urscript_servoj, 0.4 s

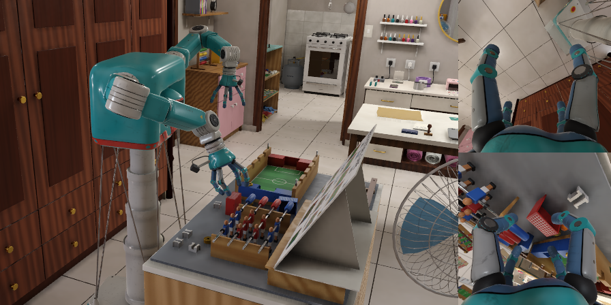R joints 76 86 -91 130 53 -62 -5, 435 -365 94, 47 -11 -87, 20 98 -2, 72, tips 0 -43 123, 42 0 123, 0 42 123, -42 0 123. L joints 84 106 -77 142 -75 80 -36, 271 361 186, -1 0 -100, 0 -100 0, 126, tips 0 73 123, 73 0 123, 0 -73 123, -73 0 123. Torso joints 494. Base. Camera 649 -1681 675, -16 93 -33, 98 19 4
servoj([1.3238, 1.5022, -1.5861, 2.2760, 0.9249, -1.0895, -0.0796]) # right
rq_move(110) # right
set_thumb([0.000, -0.043, 0.123]) # right
set_index([0.042, 0.000, 0.123]) # right
set_middle([0.000, 0.042, 0.123]) # right
set_ring([-0.042, 0.000, 0.123]) # right
servoj([1.4644, 1.8453, -1.3458, 2.4854, -1.3041, 1.4018, -0.6335]) # left
rq_move(0) # left
set_thumb([0.000, 0.073, 0.123]) # left
set_index([0.073, 0.000, 0.123]) # left
set_middle([0.000, -0.073, 0.123]) # left
set_ring([-0.073, 0.000, 0.123]) # left
set_torso([0.494])
set_base([0.000, 0.000, 0.0000])

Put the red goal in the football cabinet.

servoj([1.2720, 1.4466, -1.5980, 2.2540, 0.8387, -1.0825, -0.0305]) # right
set_index([0.043, 0.000, 0.123]) # right
set_middle([0.000, 0.043, 0.123]) # right
set_ring([-0.043, 0.000, 0.123]) # right
